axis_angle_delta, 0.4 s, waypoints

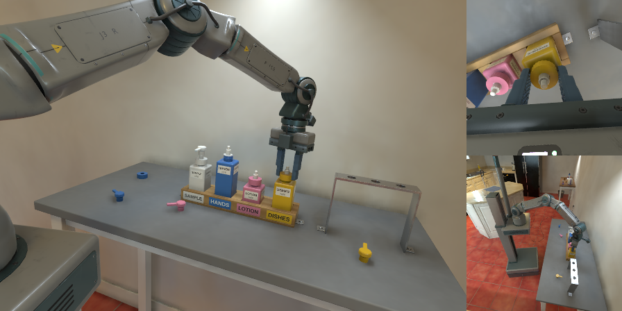R 559 -442 137, 0 0 -100, -56 -83 0, 37. Base. Camera -173 -339 367, 96 7 -26, 9 -99 8

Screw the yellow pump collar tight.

position: 0.0 -0.1 0.0; gripper: 5.2
base: 0.0 0.0 0.0
